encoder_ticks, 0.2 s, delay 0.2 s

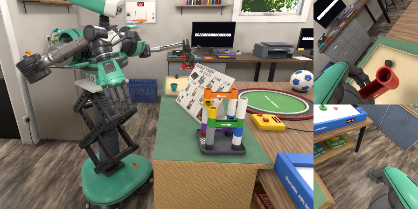R joints 78 63 -48 92 -110 91 -123, 560 -349 1074, -8 33 -94, 85 -47 -24, 96, tips 15 -12 123, 21 106 124, 4 106 125, -13 107 122, -28 104 102. L joints 133 130 -109 93 33 -86 66, 153 778 926, 0 1 -100, 23 -97 -1, 21, tips 15 -28 124, 24 -64 125, 6 -64 125, -10 -42 56, -22 -42 51. Torso joints 255. Base. Camera 1086 -816 1338, -58 71 -38, 77 63 0
2931,2764,1501,3093,797,3080,648,96,15,-12,123,21,106,124,4,106,125,-13,107,122,-28,104,102,3561,3528,811,3110,2426,1069,2795,21,15,-28,124,24,-64,125,6,-64,125,-10,-42,56,-22,-42,51,255,0,0,2048

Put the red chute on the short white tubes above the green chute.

2930,2764,1500,3092,797,3078,648,96,15,-12,123,21,106,124,4,106,125,-13,107,122,-28,104,102,3565,3488,867,3268,2501,970,2725,6,17,-52,115,22,-51,121,5,-54,120,-11,-43,56,-22,-42,51,256,0,0,2048
